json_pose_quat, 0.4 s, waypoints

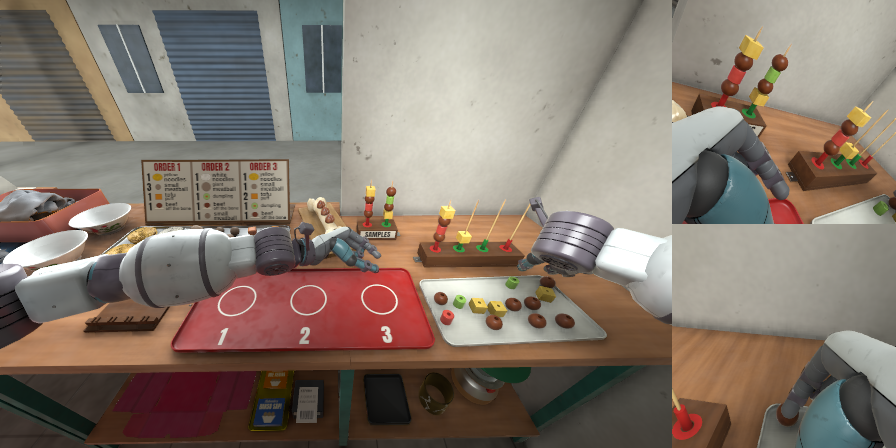R 748 -432 87, 50 4 -86, 8 -100 0, 26, tips 22 25 153, 22 90 154, 8 54 93. L 680 -5 107, -7 -89 -44, -100 6 3, 16, tips 21 -32 153, 23 -83 155, 8 -54 92. Base. Head 10 34. Camera 240 15 508, 82 14 -56, 17 -98 0
{"right": {"position": [0.748, -0.432, 0.087], "rotation": [0.013, -0.964, -0.039, -0.262], "gripper": 0.026, "thumb": [0.022, 0.025, 0.153], "index": [0.022, 0.090, 0.154], "middle": [0.008, 0.054, 0.093]}, "left": {"position": [0.680, -0.005, 0.107], "rotation": [0.392, 0.586, -0.615, 0.353], "gripper": 0.016, "thumb": [0.021, -0.032, 0.153], "index": [0.023, -0.083, 0.155], "middle": [0.008, -0.054, 0.092]}, "base": [0.000, 0.000, 0.000], "head": [0.174, 0.592]}

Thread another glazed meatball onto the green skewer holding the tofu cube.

{"right": {"position": [0.754, -0.497, 0.060], "rotation": [-0.001, -0.966, -0.001, -0.259], "middle": [0.009, 0.054, 0.093]}, "left": {"position": [0.680, -0.005, 0.106], "thumb": [0.021, -0.033, 0.153], "index": [0.023, -0.082, 0.155]}}
